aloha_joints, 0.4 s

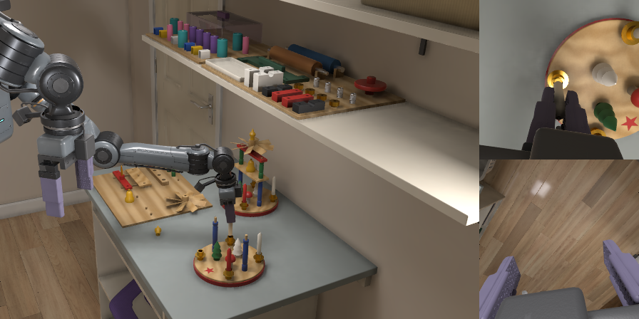R joints 141 -7 133 76 73 57 -148, 540 -374 582, 0 0 -100, 0 -100 0, 94. L joints 38 9 10 52 2 -82 -2, 653 398 127, 14 4 -99, 24 -97 -1, 13. Torso joints 688. Base. Camera 1002 -1143 1043, -19 89 -41, 97 22 4
[0.670, 0.150, 0.182, 0.904, 0.035, -1.438, -0.031, 0.14, 2.468, -0.127, 2.315, 1.334, 1.279, 0.989, -2.575, 1.00, 0.688, 0.000, 0.000, 0.000]

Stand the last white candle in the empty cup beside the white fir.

[0.678, 0.150, 0.182, 0.849, 0.034, -1.388, -0.030, 0.10, 2.468, -0.127, 2.315, 1.333, 1.279, 0.989, -2.575, 1.00, 0.688, 0.000, 0.000, 0.000]
